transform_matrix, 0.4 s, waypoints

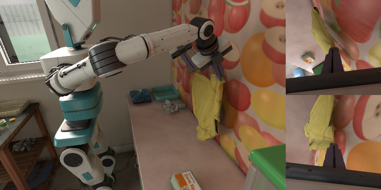R 690 -263 453, 53 34 -78, 83 0 56, 3. L 685 19 407, 37 -59 -72, 89 1 46, 2. Base. Camera 324 -884 701, 6 90 -43, 99 -10 -8
right matrix: -0.194 0.826 0.529 0.690 0.940 0.002 0.342 -0.263 0.282 0.564 -0.777 0.453; gripper: 0.003
left matrix: 0.265 0.889 0.373 0.685 0.807 0.006 -0.590 0.019 -0.527 0.457 -0.716 0.407; gripper: 0.002
base: 0.000 0.000 0.000

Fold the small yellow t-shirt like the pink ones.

right matrix: -0.274 0.790 0.548 0.714 0.926 0.063 0.373 -0.262 0.260 0.610 -0.749 0.442; gripper: 0.000
left matrix: 0.216 0.879 0.424 0.686 0.827 0.067 -0.559 0.022 -0.520 0.472 -0.712 0.396; gripper: 0.000
